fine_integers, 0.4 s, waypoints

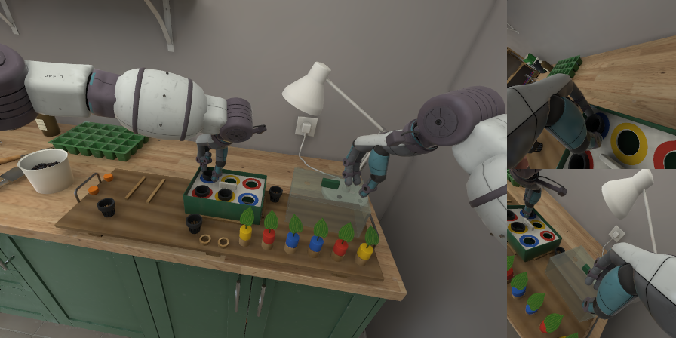R 673 -414 1144, -1 0 -100, 94 34 -1, 25, tips 21 35 153, 34 81 154, 9 81 154. L 795 -3 1028, -6 9 -99, -65 -76 -3, 23, tips 21 -28 153, 22 -86 155, 9 -55 79. Base. Camera 171 -193 1488, 82 6 -56, 13 -99 8
67283,-41365,114374,-18013,-25620,45,2512,2147,3533,15321,3383,8070,15428,899,8100,15432,79527,-311,102813,-28863,10612,1405,2263,2137,-2764,15325,2240,-8625,15509,907,-5509,7910,0,0,0

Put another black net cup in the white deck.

67217,-41334,114433,-18015,-25622,41,2501,2136,3542,15321,3383,8113,15430,896,8112,15429,79711,-507,102690,-28868,10618,1369,2228,2185,-2704,15324,2234,-8631,15508,908,-5511,7901,-5,8,-2
